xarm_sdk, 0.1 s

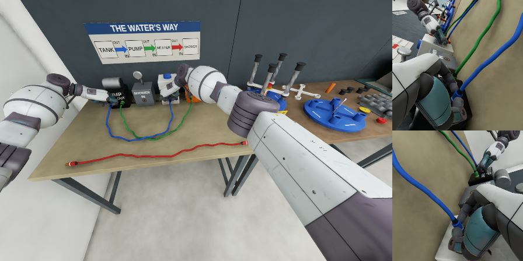R 982 235 47, 50 13 -86, -27 96 0, 3, tips 27 41 134, 27 73 135, 9 56 78. L 902 592 47, 52 -3 -85, -17 98 -14, 3, tips 27 -41 134, 28 -72 135, 9 -56 78. Base. Camera 232 6 534, 70 5 -72, 7 -100 0
right.set_servo_cartesian([982.2, 234.6, 47.2, -179.7, 31.2, -164.4])
right.set_gripper_position(22)
right.move_thumb(27.4, 40.9, 133.9)
right.move_index(27.3, 72.7, 135.0)
right.move_middle(8.8, 56.3, 78.3)
left.set_servo_cartesian([902.4, 592.5, 47.0, -170.9, 30.3, -165.7])
left.set_gripper_position(21)
left.move_thumb(26.6, -40.5, 134.1)
left.move_index(27.6, -72.2, 134.9)
left.move_middle(8.9, -55.6, 78.1)
base.move(0.0, 0.0, 0.0)

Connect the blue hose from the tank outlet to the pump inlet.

right.set_servo_cartesian([982.4, 233.5, 48.3, -179.6, 31.7, -164.8])
right.set_gripper_position(0)
right.move_thumb(27.4, 39.9, 133.9)
right.move_index(27.3, 72.7, 136.0)
right.move_middle(8.8, 56.2, 77.6)
left.set_servo_cartesian([903.6, 592.6, 48.1, -170.8, 30.8, -165.2])
left.set_gripper_position(0)
left.move_thumb(26.6, -39.5, 134.1)
left.move_index(26.6, -72.2, 134.9)
left.move_middle(8.9, -55.6, 78.2)
base.move(0.1, 0.1, 0.0)
